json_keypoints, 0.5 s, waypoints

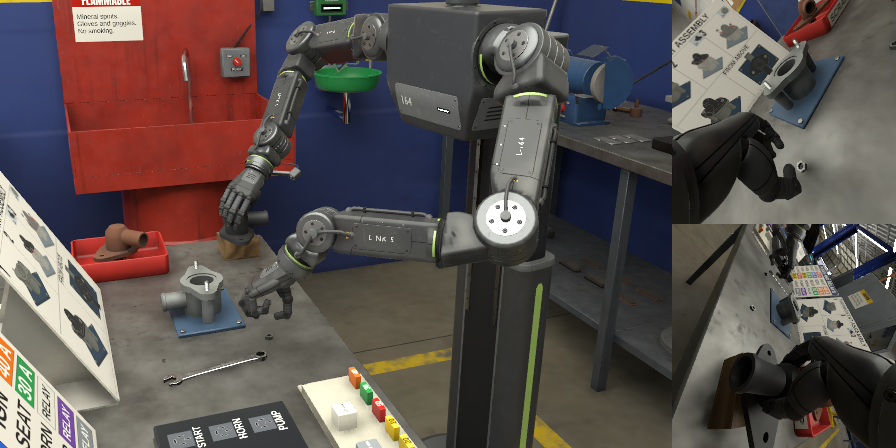R 385 -322 75, 35 -13 -93, 65 75 14, 45, tips 14 11 105, 18 68 105, 3 69 105, -11 63 102, -23 65 91. L 506 72 36, 0 0 -100, -82 58 0, 13, tips 14 -21 91, 14 -58 92, 5 -36 62, -8 -34 55, -18 -33 50. Base. Camera 991 1117 624, -48 -81 -34, -86 51 1
{"right": {"points": [343.1, -306.7, 186.6, 363.6, -346.0, 70.5, 405.7, -297.8, 79.6], "thumb": [13.7, 11.2, 104.6], "index": [17.6, 67.8, 105.3], "middle": [2.9, 69.1, 105.3], "ring": [-10.9, 63.1, 102.0], "little": [-23.4, 64.8, 91.4]}, "left": {"points": [506.3, 72.5, 155.8, 492.2, 82.0, 35.9, 519.5, 62.6, 35.8], "thumb": [14.2, -21.1, 90.5], "index": [14.3, -58.0, 91.6], "middle": [5.2, -36.5, 62.2], "ring": [-8.1, -34.1, 55.1], "little": [-18.0, -32.8, 50.1]}, "base": [0.0, 0.0, 0.000]}

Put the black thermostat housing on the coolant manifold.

{"right": {"points": [343.7, -305.3, 261.1, 369.2, -339.0, 146.1, 401.6, -301.9, 153.1], "thumb": [15.8, 48.2, 93.2], "index": [16.7, 46.1, 101.3], "middle": [3.8, 55.8, 102.4], "ring": [-9.9, 57.8, 100.9], "little": [-23.3, 63.7, 91.4]}, "left": {"points": [506.0, 72.8, 156.1, 491.6, 82.3, 36.1, 519.4, 62.6, 36.0], "thumb": [14.3, -20.5, 90.1], "index": [14.4, -58.5, 92.1], "middle": [5.2, -36.6, 62.0], "ring": [-8.1, -34.1, 55.5], "little": [-17.7, -32.7, 49.9]}, "base": [0.0, -0.1, 0.000]}
